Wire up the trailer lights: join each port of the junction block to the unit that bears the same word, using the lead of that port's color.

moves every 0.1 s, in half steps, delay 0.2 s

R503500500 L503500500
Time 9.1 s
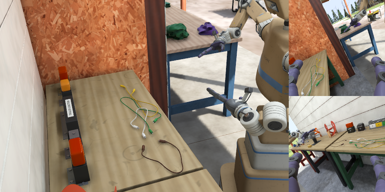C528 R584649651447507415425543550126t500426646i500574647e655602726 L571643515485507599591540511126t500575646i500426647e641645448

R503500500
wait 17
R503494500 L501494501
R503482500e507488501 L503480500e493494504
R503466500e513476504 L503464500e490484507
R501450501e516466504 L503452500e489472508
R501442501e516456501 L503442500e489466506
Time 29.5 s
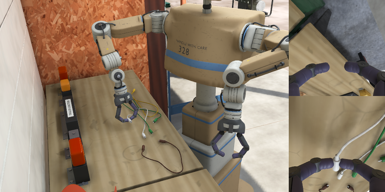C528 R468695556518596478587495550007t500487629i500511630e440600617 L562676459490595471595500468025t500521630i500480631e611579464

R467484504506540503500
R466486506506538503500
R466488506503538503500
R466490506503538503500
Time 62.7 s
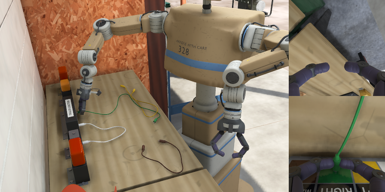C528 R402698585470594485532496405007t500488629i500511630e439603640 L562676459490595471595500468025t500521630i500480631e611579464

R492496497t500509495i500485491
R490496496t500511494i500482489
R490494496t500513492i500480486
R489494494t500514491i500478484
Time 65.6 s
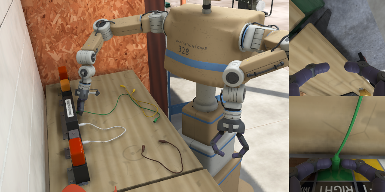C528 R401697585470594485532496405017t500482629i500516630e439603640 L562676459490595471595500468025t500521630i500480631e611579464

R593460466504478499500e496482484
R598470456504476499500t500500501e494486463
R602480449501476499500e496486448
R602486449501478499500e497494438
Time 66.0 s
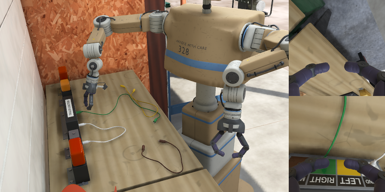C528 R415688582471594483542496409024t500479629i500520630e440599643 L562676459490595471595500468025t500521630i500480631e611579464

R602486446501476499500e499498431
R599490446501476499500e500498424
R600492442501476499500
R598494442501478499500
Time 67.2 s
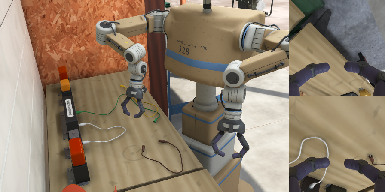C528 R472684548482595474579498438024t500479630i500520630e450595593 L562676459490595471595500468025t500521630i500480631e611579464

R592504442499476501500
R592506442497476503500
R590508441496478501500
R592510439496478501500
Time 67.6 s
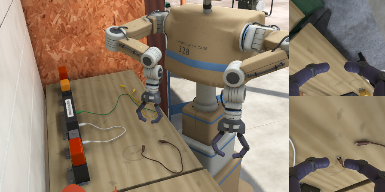C528 R492685535486595471588498452024t500479630i500520630e463598578 L562676459490595471595500468025t500521630i500480631e611579464

R583512442496478501500
R571514449496480501500
R554518460497484500500
R535520470499488501500
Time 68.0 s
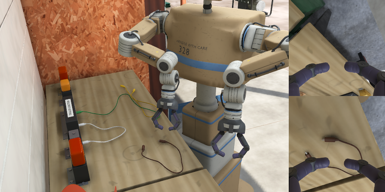C528 R510688522489594467594499466024t500479630i500520630e478601567 L562676459490595471595500468025t500521630i500480631e611579464

R516512487
hold
R500498503
hold
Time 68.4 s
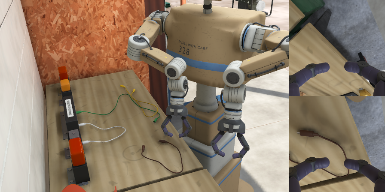C528 R521692513491594466597500477024t500479630i500520630e486604564 L562676459490595471595500468025t500521630i500480631e610579464

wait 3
R497498506
R496498507
hold
hold
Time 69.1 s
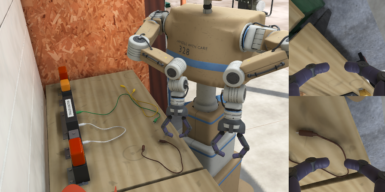C528 R521692513492593465597500476024t500479630i500520630e486605564 L562676459490595471595500468025t500521630i500480631e610579464

hold
B499498499
B494490495
B486479488
B477467482
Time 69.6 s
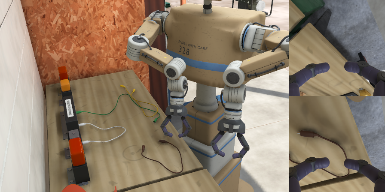C528 R520692514491593465597500476024t500479630i500520630e485605565 L562676459490595471595500468025t500521630i500480631e610579465

B471459477
B466452473
B465450471
B465450472
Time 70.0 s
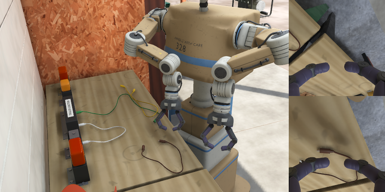C528 R515692527490593466596500473024t500479630i500520630e481605583 L555676470489595471594500465025t500521630i500480631e601579477

B468454474
B472460477
B479470483
B487482490
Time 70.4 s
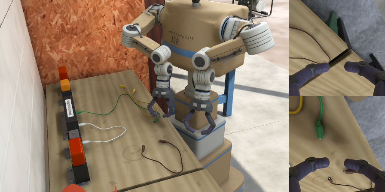C528 R505692559487593467593500464024t500479630i500520630e477605613 L539676499486595472590500457025t500521630i500480631e588579498

hold
hold
hold
hold
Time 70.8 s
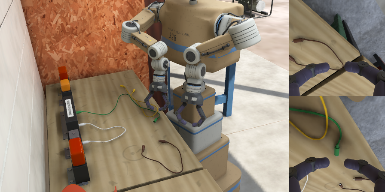C528 R502692572486593467592500461024t500479630i500520630e476605627 L534676511485595472589500454025t500521630i500480631e583579508

hold
hold
hold
hold
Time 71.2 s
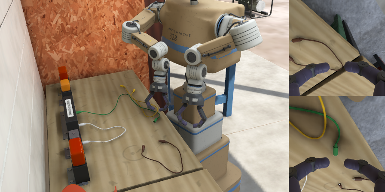C528 R502692571486593467592500461024t500479630i500520630e476605626 L534676510485595473589500454025t500521630i500480631e583579508

hold
Re497524506
Re492548514
Re497566517
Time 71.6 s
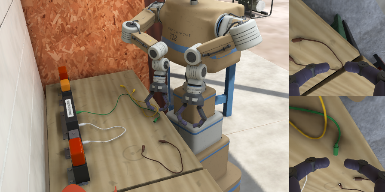C528 R502692571486593467592500461024t500479630i500520630e476605626 L534676510485595473589500454025t500521630i500480631e583579508

Re501568518
Re508564517
R499506499e511552514
R494524489e510530507
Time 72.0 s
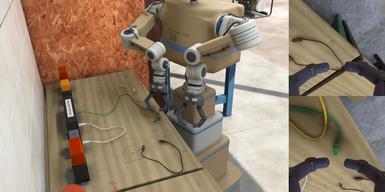C528 R502692571486594467592500461024t500479630i500520630e475616629 L534676510485595473589500454025t500521630i500480631e583579508

R492542483
R490550484
R493548490
R497538497
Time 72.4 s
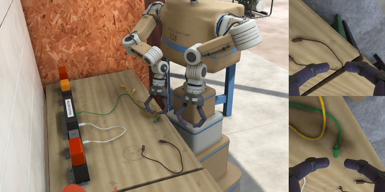C528 R501696569486594468592500461024t500479630i500520630e477624631 L534676510485595473589500454025t500521630i500480631e583579508

R501522501
R501508504
hold
hold
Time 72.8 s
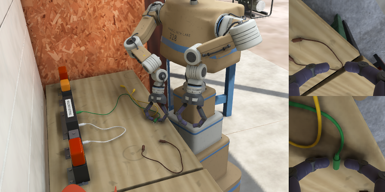C528 R500705567486594468592500461024t500480630i500520630e478627632 L534676510485595473589500454025t500521630i500480631e583579508

Rt500504500i500496500
Ri500496501
Rt500504501i500496501
Rt500503501i500496501
R500500503i500496501
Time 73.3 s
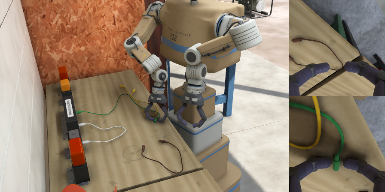C528 R500705567486593467592500461018t500483629i500517630e478627632 L534676510485595473589500454025t500521630i500480631e583579508

Rt500503500i500495500
Rt500503500i500495500
Rt500500499i500498499
Rt500506496i500488493
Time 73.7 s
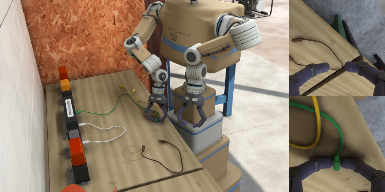C528 R500705567486593467592500461010t500486630i500513630e478627632 L534676510485595473589500454025t500521630i500480631e583579508

Rt500512492i500480486
Rt500515491i500477484
Rt500513493i500480487
Ri500481488
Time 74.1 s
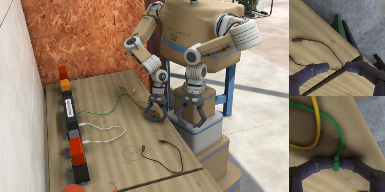C528 R500706567486593467592500461007t500487628i500510629e478627632 L534676510485595473589500454025t500521630i500480631e583579508

Rt500514492i500479486
R499492507t500515491i500476484
R492476514
R476462527500504500500t500512492i500479486
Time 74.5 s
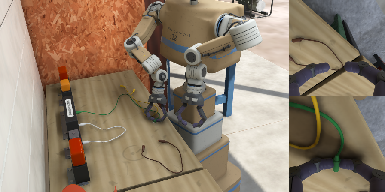C528 R500706567486593467592500461006t500488628i500511629e478627632 L534676510485595473589500454025t500521630i500480631e583579508

R455456548500508500500t500509494i500484490e448470521
R439460566501514499500t500507496i500487492e432452528
R429464579503516500500t500509495i500484490e426438534
R425472583504518499500t500511493i500482488e428432541
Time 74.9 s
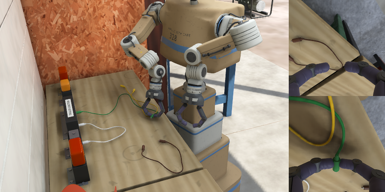C528 R495700571485593467591500459006t500488629i500510630e472625635 L534676510485595473589500454025t500521630i500480631e583579508

R422476583504518499500t500513492i500479486e434430547
R422482583504520499500t500515490i500477483e442430550
R421484585506520500500i500476482e448448558
R421486585506518500500e451466569
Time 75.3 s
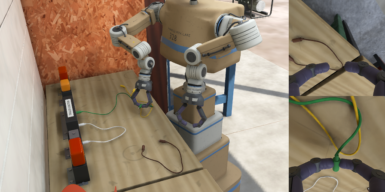C528 R480694587482594470586500449006t500488629i500510630e457612643 L534676510485595473589500454025t500521630i500480631e583579508

R422488583504518499500i500477483e453480581
R421488582503518500500t500511493i500482488
R422490581503518500500t500507496i500487492
R422492581503518500500t500506497i500489494
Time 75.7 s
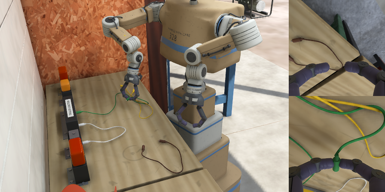C528 R464691604479595475578501438006t500488629i500510630e447603658 L534676510485595473589500454025t500521630i500480631e584579508

R421494582501520501500
R421494582501520501500
R418494582503518503500
R419496581503518503500
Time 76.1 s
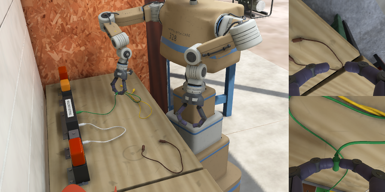C528 R448690620476595480569502428007t500487629i500510630e440601677 L534676510485595473589500454025t500521630i500480631e584579508

R421498579501518501500
R421498579501520501500
R418500579501520501500
R419500578501518504500
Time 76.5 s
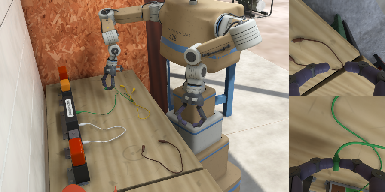C528 R433690634473595484561503421007t500487629i500510630e440601695 L534676510485595473589500454025t500521630i500480631e584579508

R418502576501518504500
R419504575501518504500t500507496i500489493
R417506575500518503500e508500525
R415506574500518503500i500488493e506498517
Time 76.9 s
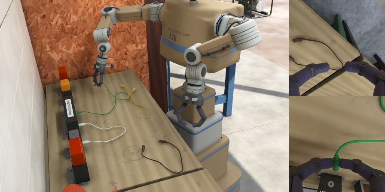C528 R414690652470595489548505413007t500487629i500510630e442601709 L534676510485595473589500454025t500521630i500480631e584579508

R415508568500518506500t500509494i500485490e501500504
R418512562500518506500t500511493i500483488
R428516550500514503500t500513492i500481486
R438518537500510503500t500514491i500478484
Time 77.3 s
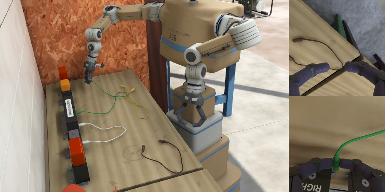C528 R396692667467594493537506407007t500487629i500510630e444600714 L534676510485595473589500454025t500521630i500480631e584579508

R455518520t500515490i500476482
R472514508t500515490
R489506503i500477483
Rt500511493i500482488
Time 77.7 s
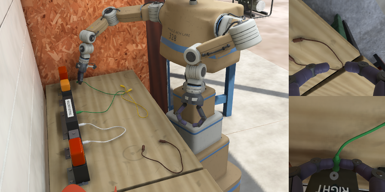C528 R382697675465594495529506405006t500488629i500510630e443603711 L534676510485595473589500454025t500521630i500480631e584579508

Rt500507496i500487492
Rt500506497i500489494
hold
hold
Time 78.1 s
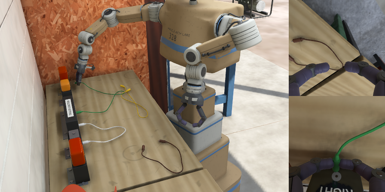C528 R380698676465594495530506405006t500488629i500510630e443604709 L534676510485595473589500454025t500521630i500480631e584579508

R506496497
hold
hold
hold
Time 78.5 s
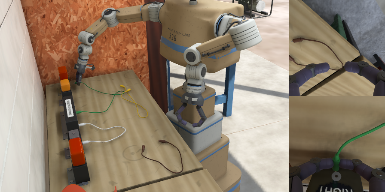C528 R380698676465594495529506405007t500487629i500510630e443604709 L534676510485595473589500454025t500521630i500480631e584579508

R496498499501498496500
R487496496501498493500
R484496493503498492500
R486496494
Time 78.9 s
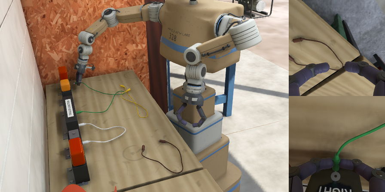C528 R380698675466594495530506405007t500487629i500510630e442604708 L534676510485595473589500454025t500521630i500480631e584579508

R489496494
R490496496
R494496497
R496496499500500500500
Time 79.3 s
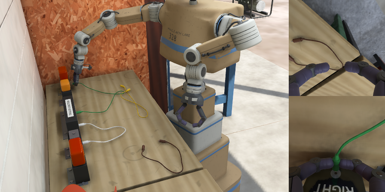C528 R376698674470595496531506405007t500487629i500510630e441605701 L534676510485595473589500454025t500521630i500480631e584579508

R497494497
R497494497
R496494496t500509495i500486491
R493496496t500510493i500484489
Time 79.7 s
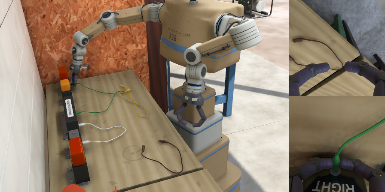C528 R375698673470595496531506405007t500487629i500510630e440606698 L534676510485595473589500454025t500521630i500480631e584579508

R493496496t500512492i500482487
R492494494t500513491i500479485
R492494494t500515491i500477484
R490494493t500516490i500476482
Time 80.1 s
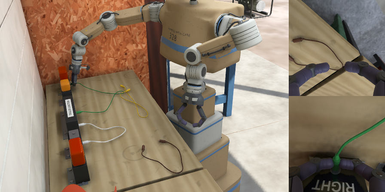C528 R374698673470595497531506405007t500487629i500510630e440606696 L534676510485595473589500454025t500521630i500480631e584579508

R489494494
R489494494
hold
hold
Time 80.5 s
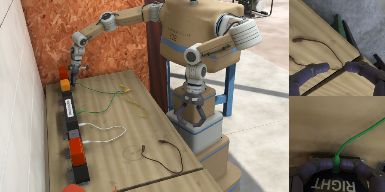C528 R373698673471596497531506405006t500487629i500510630e440607694 L534676510485595473589500454025t500521630i500480631e584579508

hold
R496494496
R500494497
R504496501
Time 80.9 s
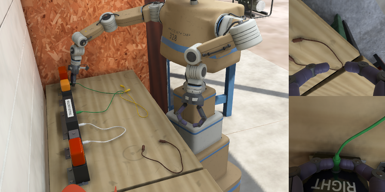C528 R373698673471596497531507405006t500488629i500510630e440607693 L534676510485595473589500454025t500521630i500480631e583579508

R508498503
R508498503
hold
hold
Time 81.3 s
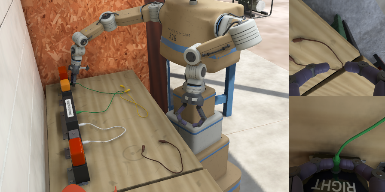C528 R373698673470595496531506405006t500488629i500510630e440607696 L534676510485595473589500454025t500521630i500480631e584579508

R506498500t500512493i500481488
R504496499t500504498i500493497
Rt500499500i500501500
Rt500497500i500503500
R503498500t500496500i500504500
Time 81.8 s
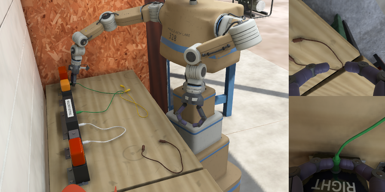C528 R373698673470595496531506405007t500487629i500510630e440606696 L534676510485595473589500454025t500521630i500480631e584579508

hold
hold
Rt500501500i500502500
R507494501t500497500i500506500 L501498501500502500500
